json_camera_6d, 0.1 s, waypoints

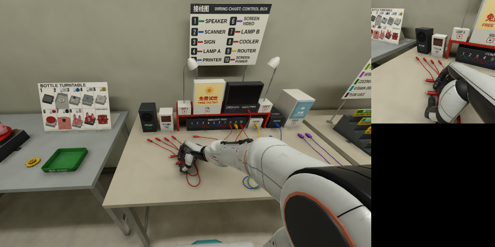R -33 206 744, -51 73 47, -13 -60 79, 13, tips 24 42 154, 24 92 156, 9 62 105, -14 57 94, -30 56 85. Base. Head -3 37. Camera 622, 0 -80 -60
{"arm": {"position": [-0.033, 0.206, 0.744], "rotation": [-0.852, -0.339, -0.399, -0.131, -0.599, 0.790], "gripper": 0.013, "thumb": [0.024, 0.042, 0.154], "index": [0.024, 0.092, 0.156], "middle": [0.009, 0.062, 0.105], "ring": [-0.014, 0.057, 0.094], "little": [-0.030, 0.056, 0.085]}, "base": [0.000, 0.000, 0.000], "head": [-0.051, 0.644]}

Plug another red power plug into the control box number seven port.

{"arm": {"position": [-0.032, 0.211, 0.744], "rotation": [-0.851, -0.341, -0.399, -0.129, -0.600, 0.789], "gripper": 0.014, "thumb": [0.024, 0.043, 0.154], "index": [0.024, 0.092, 0.156], "middle": [0.009, 0.062, 0.106], "ring": [-0.014, 0.057, 0.093], "little": [-0.030, 0.056, 0.084]}, "base": [0.000, 0.000, 0.000], "head": [-0.051, 0.649]}
